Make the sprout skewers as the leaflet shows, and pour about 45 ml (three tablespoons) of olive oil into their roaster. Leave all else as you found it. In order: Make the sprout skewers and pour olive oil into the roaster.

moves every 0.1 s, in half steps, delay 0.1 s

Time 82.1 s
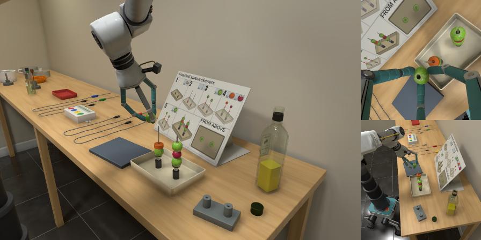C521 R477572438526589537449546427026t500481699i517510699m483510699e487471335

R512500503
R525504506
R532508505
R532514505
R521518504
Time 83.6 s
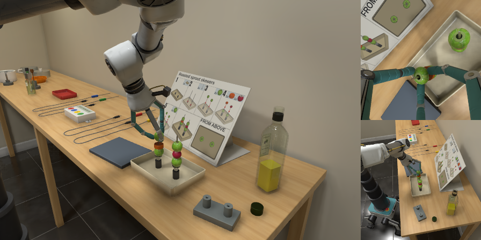C521 R483589438526589537449546427026t500481699i516510698m483510699e490481337

R497510501t500499500i501500500m500501500
Rt500499500i501501500m499501500
Rt500498500i502501500m499501500
Rt500497500i502501500m498501500
Rt500494500i505502500m495503500
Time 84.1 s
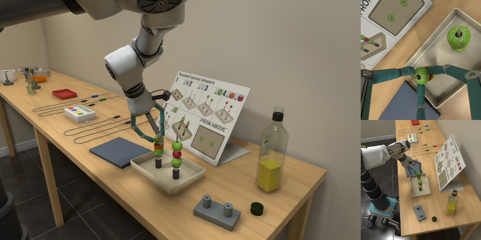C521 R483591438526589537449546427030t500479699i518512699m481511699e491483338

Rm495503500
Rt500496501
Ri502501501
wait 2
R496482502
R496462502e494474487
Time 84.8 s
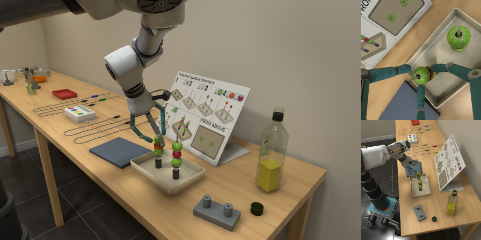C521 R483591438526589537449546427043t500472700i524514700m476514700e491483338

R497432501e488458481
R500408500502502501500t500498500i502501500m498501500e486450466
R508392498509504508500t500492500i507504500m493504500e486460435
R520390494517506518500t500487500i511506500m489507500
R536410487527510528500t500484500i514508500m486508500
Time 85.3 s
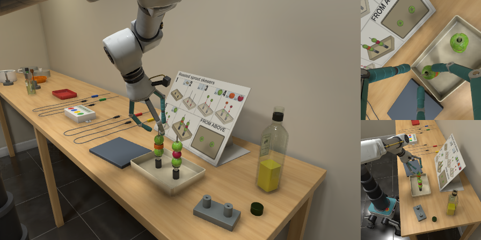C521 R483578438526589538448546428049t500469700i527516700m473515700e489476334

R551432482538512537500t500484500i515508500m485509500
R560454478545514541500t500484500i515509500m485509500
R564464476550518542500t500484500i515509500m485508500
R564474476553522537500t500487500i512507500m488506500
R563482473554528535500
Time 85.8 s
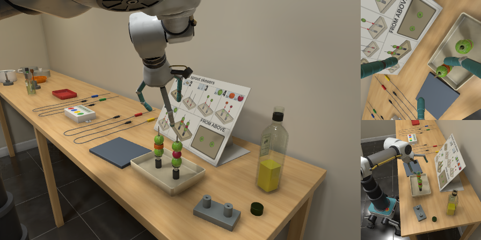C521 R492564436509581558432547444104t500442700i550529700m450529700e487486308

R560490474554532530500
R562496472554534530500
R561504469552538527500m500501500
R562508467551542524500
R561514465548546522500
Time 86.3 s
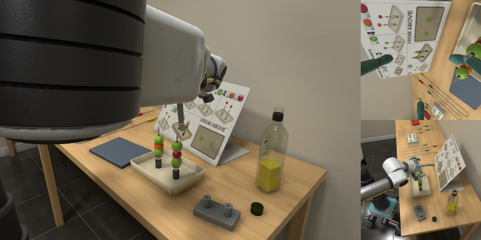C521 R504561432508557581413543478119t500434700i557533700m443532700e480505287

R558516465546548521500
R557518464544550520500
R555520463542552519500
R555520463540554519500
R553520462538556518500
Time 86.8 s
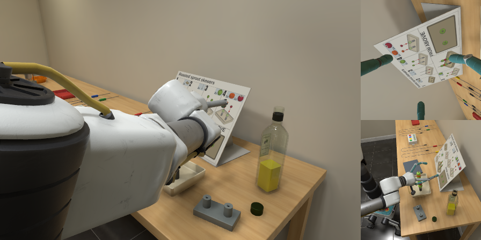C521 R518563425529533590407530519119t500434700i557533700m443533700e472519277

R554522460534558518500
R556526457529560518500
R560534452524562519500
R562542448515564521500
R560554447504560524500
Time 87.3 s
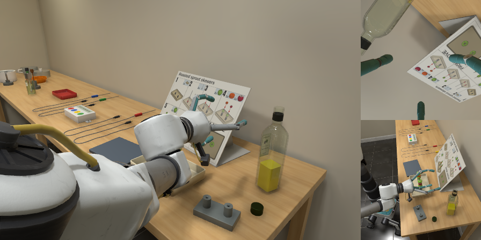C521 R532567416559519578419510558119t500434700i557533700m443533700e470526277

R553560450494556525500
R544558459488546523500
R535550465487538522500
R524538475490528517500
R516528482492520514500
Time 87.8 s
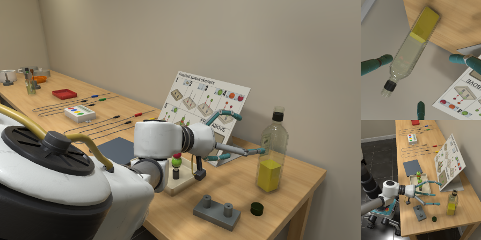C521 R545579405579531553444500583119t500434700i557533700m443533700e473529282

hold
hold
hold
R497498501500502500500
hold
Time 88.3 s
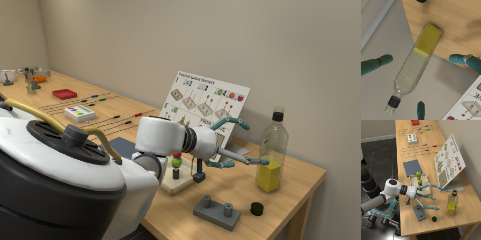C521 R547583402581538545451500587119t500434700i557533700m443533700e475529285

hold
R509504508501500494500t500501500i499499500m501499500
R522514513505498489500t500507500i494496500m503498500e505514515
R539526521508498484500t500509500i492496500
R551532528510496483500t500504500i497498500m504498500
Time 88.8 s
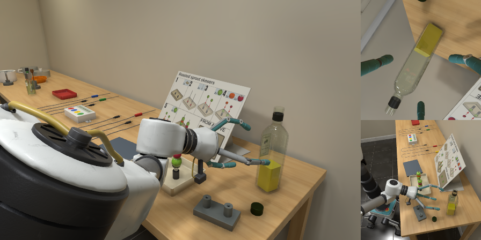C521 R549584403582535545452500588115t500437700i555532700m444532700e475530286

R554532530510498483500t500502500i497499500m504498500
R551526531509498485500m504498500
R548520529507498485500t500502500i497498500
R546514528506498487500t500510499i488493499m512493499
R543510526506500490500t500501500i498499500m502498500
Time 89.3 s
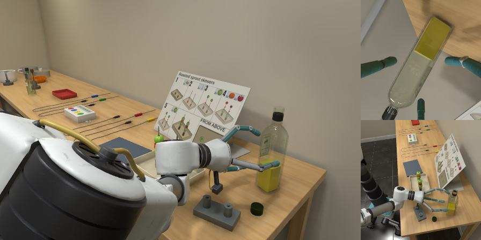C521 R559589408585523548451500587102t500443700i549529700m450529700e477538293

R534508521504500493500t500497500i504502500m498501500
R521504515503500495500
hold
hold
Rt500502500i498499500m502499500
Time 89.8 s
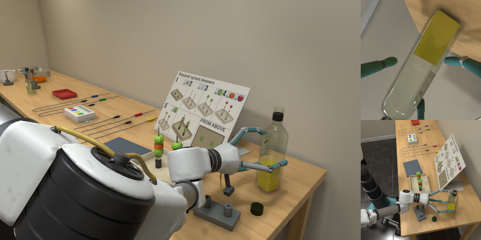C521 R566591412585517549450500587100t500444700i549528700m451528700e478542299

Rt500508500i493496500m507496500
Rt500512500i490494500m510494500
Rt500512500i490494500m510494500
Rt500512500i490494500m510494500
Rt500500499i490494500m510494500
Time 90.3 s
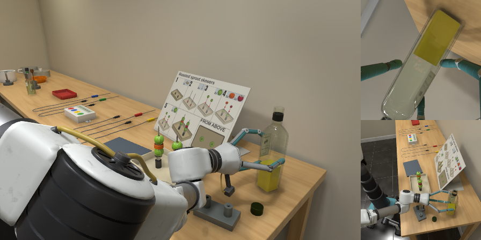C521 R566591412585517549450500587078t500455700i539523700m461522700e478542299

Rt500513497i485490497m515491497
Rt500528493i471481491m529482491
Rt500541489i461474485m538475485
Rt500540489i468473487m531474487
Ri478472489m522472489
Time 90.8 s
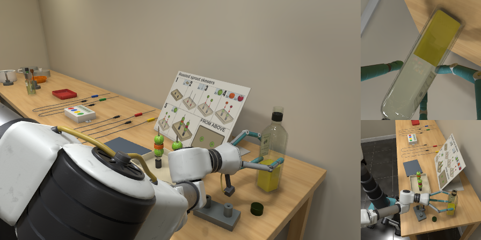C521 R566591412585517549450500587056t500458698i522521697m478520697e478542299

Rt500536491i483470491m519470490
Ri484470491m518470490
hold
Rt500538491i485470491m516470491
Ri486470492m515470491
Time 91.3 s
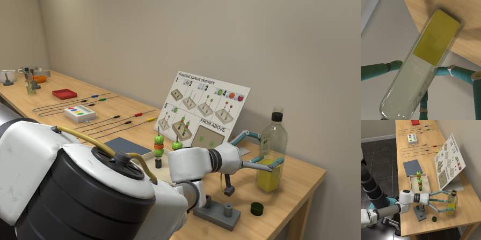C521 R566591412585517549450500587054t500456698i520519697m479518697e478542299

Ri487470492m514470491
Ri488470492m513470491
R498496499i490469492m512470491
hold
Ri492469493m511470492
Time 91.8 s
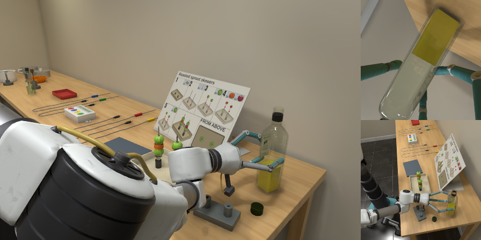C521 R566591412585517549450500587054t500455698i521518697m479517697e478542299

Rm510469492
Rt500540490i493469493m509469492
R497496501
hold
R497486501e504488498
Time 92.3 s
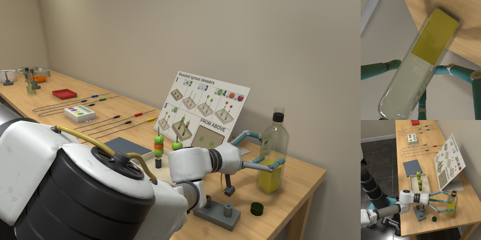C521 R566591412585517549450500587054t500453698i521516697m478516697e478542299

R497468501
R495442501497500498500
R491414499493500496500
R478418494485500491500m506471493
R466444486473502483500
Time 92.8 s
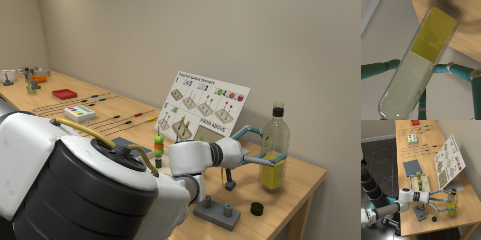C521 R566585412585518549450501587054t500452698i523514697m480515697e479538297

R455480482461502479500e503476490
R451502480456502476500
R450510479452502475500
R448512478452504475500
R448514478452504475500
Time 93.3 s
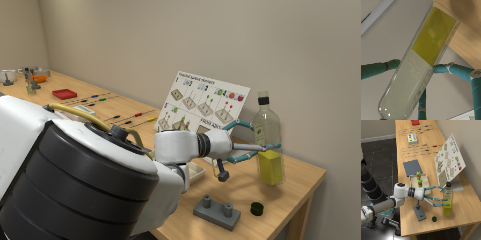C521 R559580408588518544453528584054t500452698i523514697m480515697e479533295

R448516478452504475500
R448516478452502475500e501502503
R448518478452502475500e503502507
R448516478453502474500e502504508
R448516478453502474500e502506508
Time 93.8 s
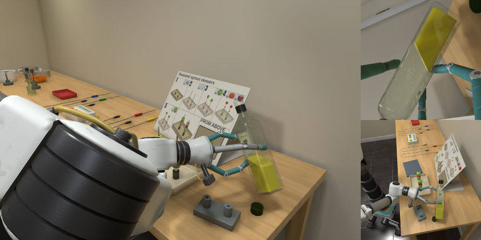C521 R550584402592516536462560570054t500452698i523514697m480515697e479534295

R448514478452502475500
R449516476452504475500
R449516476452504475500
R449518476452504475500
R449518476452502475500e489530503
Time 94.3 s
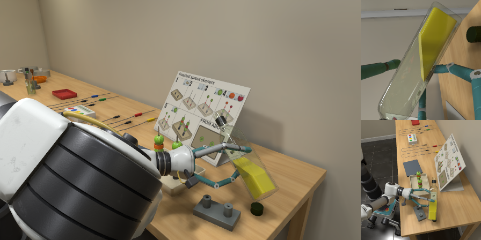C521 R540588397595511530475585547054t500453698i523515697m480515697e480536298

R449516476452502475500i491472492m505471493e486534501
R451516477454502475500e483536497
R454514479458502477500e480536495
R462512482465502481500e481532493
R471508487472502485500
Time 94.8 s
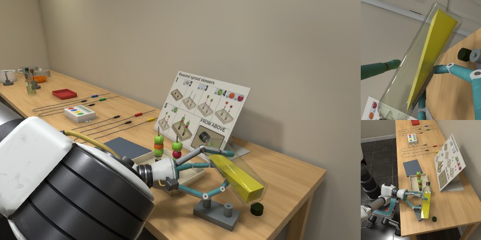C521 R531591392596505526490598518054t500453698i522515697m479515697e477542298

R479504492480502490500
R488500497t500547489i466478485m533478485
hold
hold
hold
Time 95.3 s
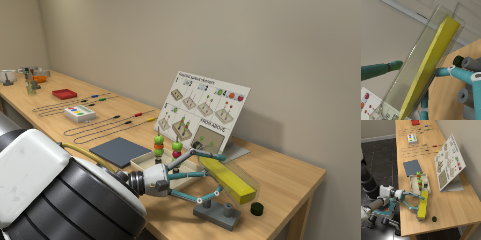C521 R528593390597502525497600505051t500459698i517522696m483521697e476546298

Rt500537491i478472489m524474488
Rt500533493i483475492m519476491
Rt500530494i487477493m515478493
Rt500528495i489478495m513480495
Rt500526496i491479496m511481496
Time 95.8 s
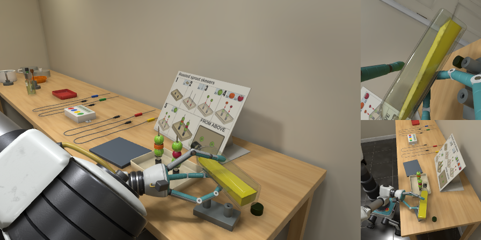C521 R528593390597502525497600505050t500460698i514524696m484522697e476546298

Rt500525496i492480496m510482495
Rt500523496i493481496m509482496
Rt500521496i495482497m507484496
Rt500520497i496483498m505485497
Rt500519497i497484498
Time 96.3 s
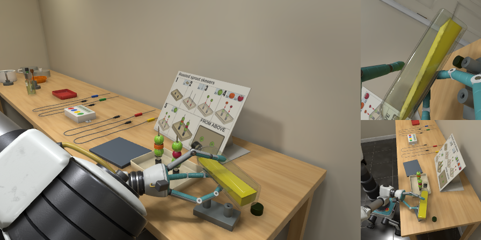C521 R528593390597502525497600505052t500460699i515524697m483522697e476546298

hold
Rm505485498
Ri497484498
hold
hold
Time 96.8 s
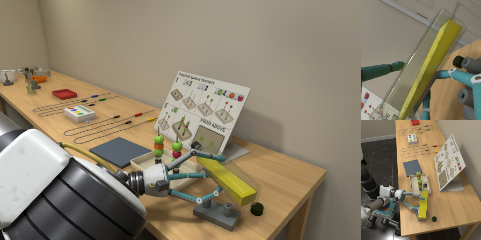C521 R528593390597502525497600505052t500460699i516524697m483523697e476546298

Rt500518497i498485498m505486497
hold
hold
Ri496485498
Rt500519497i495484497m506486497
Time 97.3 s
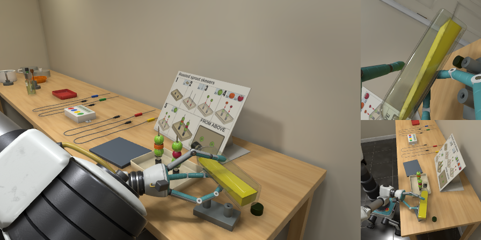C521 R528593390597502525497600505052t500460699i516524697m483523697e476546298

hold
hold
Ri496485498
hold
hold
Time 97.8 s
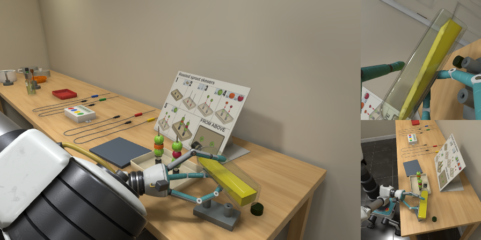C521 R528593390597502525497600505052t500460699i516525697m483523697e476546298

hold
hold
hold
hold
Ri495486498m507487497
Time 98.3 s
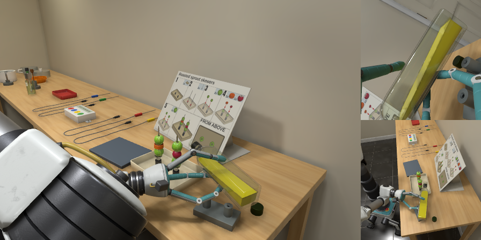C521 R528593390597502525497600505052t500460699i516525697m483523697e476546298

hold
R497494501499500497500
R497492501498498496500t500517497i496486498m505487498e495500490
R497492501493498496500t500516497i497486498m504488498e490504485
R497490501491498495500e487506483
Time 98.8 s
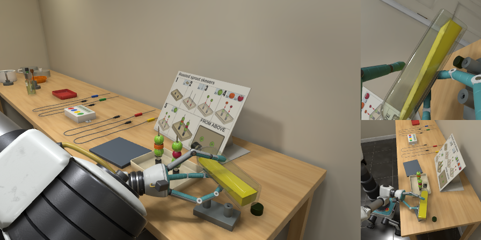C521 R528593390597501525498600505053t500461699i516525697m483524697e476546298

R496490500491498495500t500515498i498487499m503488499e489504484
R497488501491498495500m505487498
R497490501491498495500
R497490501491498495500m504488498
R497488501491498495500t500514498m503489499
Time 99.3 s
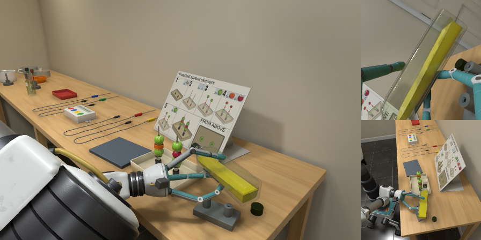C521 R528591390597500526500600499053t500461699i516526697m483524697e474547296

R497488501491498495500i498488499m502489499
R497488501493498496500t500513498i499488499
hold
Rt500512499m502490499
Ri500489499
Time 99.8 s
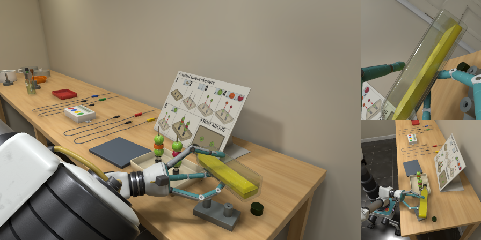C521 R528590390596499527503600494053t500461699i516526697m483524698e474546295

hold
Rt500511498m501490499
Rt500510499i501490500m499490500
Rt500509499i502490500m498491500
hold
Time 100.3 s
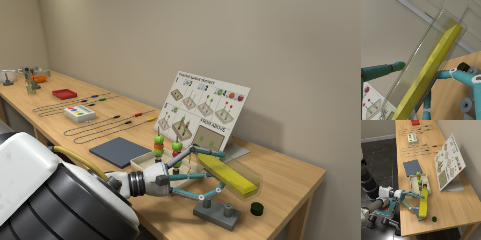C521 R528590390596499528503600494054t500461700i517526697m483525698e474545295

Ri503490500
Rm498491500
Rt500508499m497491500
hold
hold
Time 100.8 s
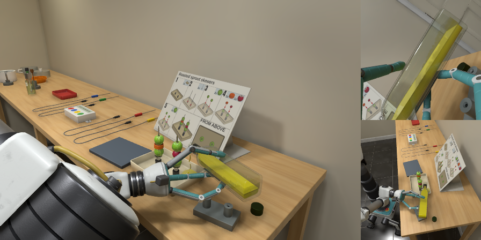C521 R528590390596499527503600494054t500461700i517526697m482525698e474545295

hold
hold
hold
hold
hold
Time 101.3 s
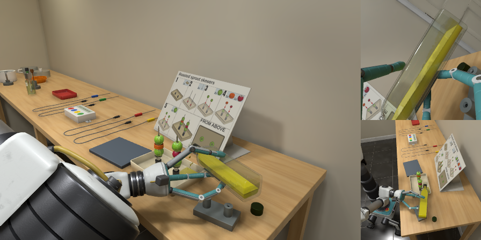C521 R528590390596499528503600494054t500461700i517526697m482525698e474546295

hold
hold
hold
hold
hold
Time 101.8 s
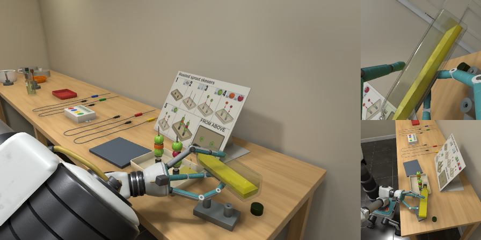C521 R528590390596499528503600494054t500461700i517526697m482525698e474546295

hold
hold
hold
hold
hold
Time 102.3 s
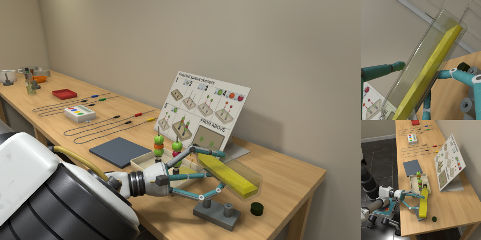C521 R528590390596499528503600494054t500461700i517526697m482525698e474546295

hold
hold
hold
hold
hold
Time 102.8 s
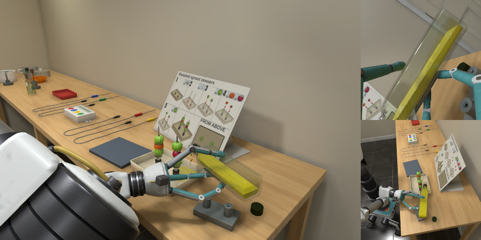C521 R528590390596499528503600494054t500461700i517526697m482525698e474546295

hold
hold
hold
hold
hold
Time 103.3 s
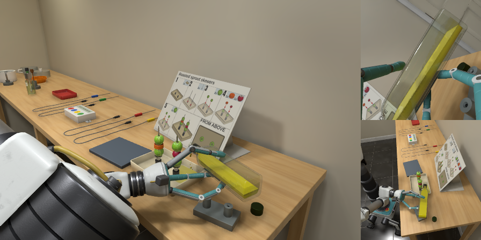C521 R528590390596499528503600494054t500461700i517526697m482525698e474546295

hold
hold
hold
hold
hold
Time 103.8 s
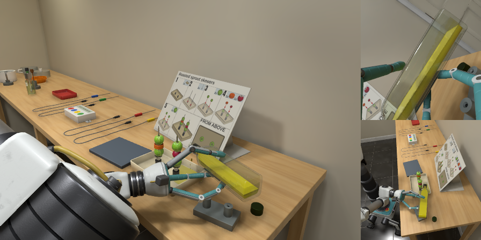C521 R528590390596499528503600494054t500461700i517526697m482525698e474546295

hold
hold
hold
hold
hold
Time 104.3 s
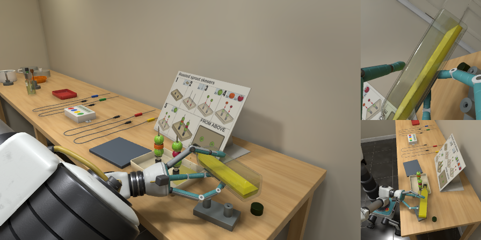C521 R528590390596499528503600494054t500461700i517526697m482525698e474546295

hold
hold
hold
hold
hold
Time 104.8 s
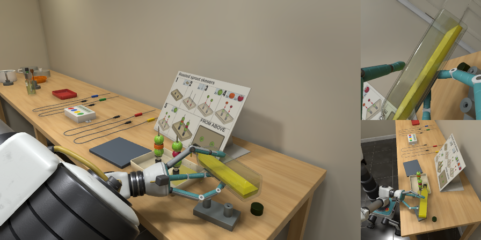C521 R528590390596499528503600494054t500461700i517526697m482525698e474545295

hold
hold
hold
hold
hold
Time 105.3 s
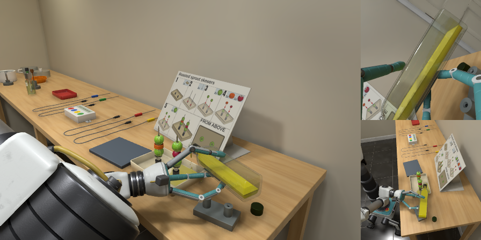C521 R528590390596499528503600494054t500461700i517526697m482525698e474546295

hold
hold
hold
hold
hold
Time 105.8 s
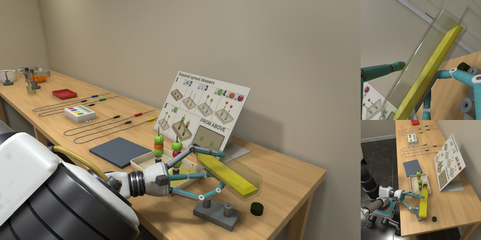C521 R528590390596499528503600494054t500461700i517526697m482525698e474546295

hold
hold
R497500501502500501500
R497504501506500501500
R497508501508500502500
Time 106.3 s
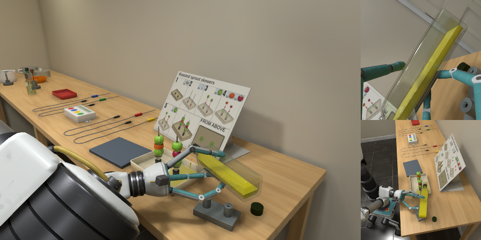C521 R528590390596499528503600494054t500461700i517526697m482525698e474546295

R496508502510500503500t500513498i503486500m498487499
hold
hold
R497498501
hold
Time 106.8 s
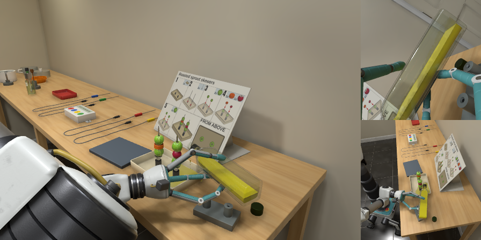C521 R528592390596500527501600499054t500461700i517526698m482524698e474547296

Ri502486500m499487500
Rt500514498
hold
Rt500513498i503486500
Rt500512498i504487500m497488500
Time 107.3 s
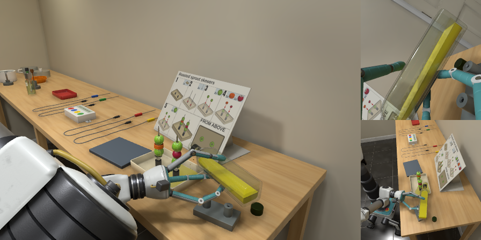C521 R528592390596500527501600499054t500461700i517525698m482524698e474547296

Rt500511498i505488500m496489500
Ri506488500m495489500
hold
Rt500512498i504488500m497489499
Rt500514498i502487500m499488499
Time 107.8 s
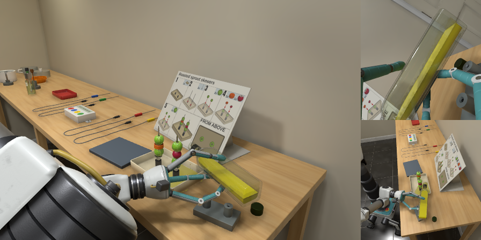C521 R528592390596500527501600499054t500461700i518525698m482524698e474547296

Rt500515498i501486499m500487499
Ri501486499
hold
Rt500514498i502487500
Rm499488500
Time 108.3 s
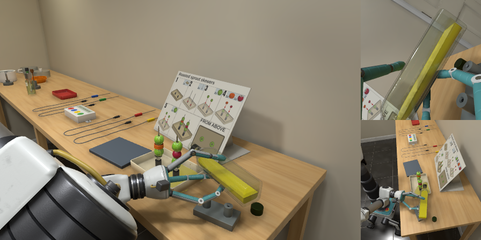C521 R528592390596500527501600499053t500461700i517525698m482524698e474547296

hold
hold
R496478502502500501500t500513498i503487499m498489499
R501462503503500502500t500512498i504488500m497489499
R509458508512500507500i505488500m496489499
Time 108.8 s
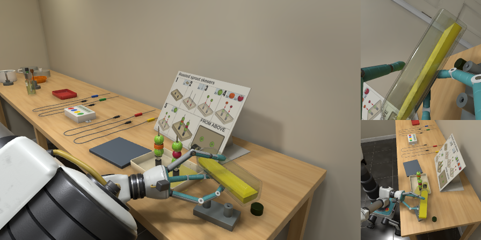C521 R528592390596500527500600499054t500461700i517525698m482524698e474547295

R521466512523500512500t500513498i503487500m497489500
R534476518534500518500t500515498i501486499m500487499
R540482522542500523500t500516498i499485499m501487499e505482491
R544484524546498525500i500485499e506482494
R544486524547498526500t500515497i501486499m500487499
